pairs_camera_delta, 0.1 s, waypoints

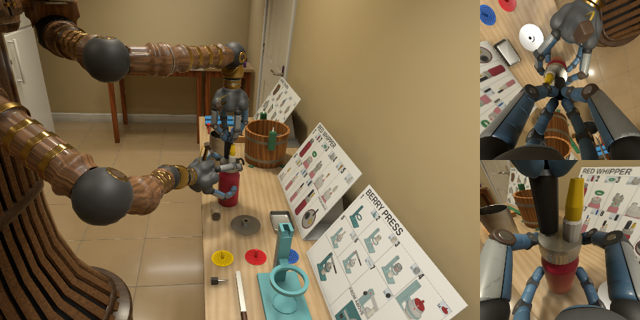R -47 54 1277, 63 0 77, 31 92 -25, 96, tips 0 -58 178, 58 1 178, 5 57 178, -56 -5 177. L -39 -86 1229, -6 88 47, -90 15 -41, 15, tips 0 17 179, 17 0 179, 0 -18 179, -18 0 179. Base. Camera 783, 6 -88 -47

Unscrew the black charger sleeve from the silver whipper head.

R: position x=+0 y=+1 z=+1 rotation rx=+0.6 ry=+0.4 rz=-1.0 grip=-15 thumb thumb_x=+2 thumb_y=+19 thumb_z=-5 index index_x=-27 index_y=-18 index_z=-10 middle middle_x=-21 middle_y=-27 middle_z=-10 ring ring_x=+24 ring_y=+22 ring_z=-8 | L: position x=+0 y=+6 z=+3 rotation rx=-0.1 ry=-0.2 rz=-0.1 grip=+2 thumb thumb_x=+0 thumb_y=+3 thumb_z=+1 index index_x=-2 index_y=-1 index_z=-1 middle middle_x=+0 middle_y=+1 middle_z=+0 ring ring_x=+0 ring_y=+0 ring_z=-1 | base forward=+0 left=+0 turn_left=+0.0
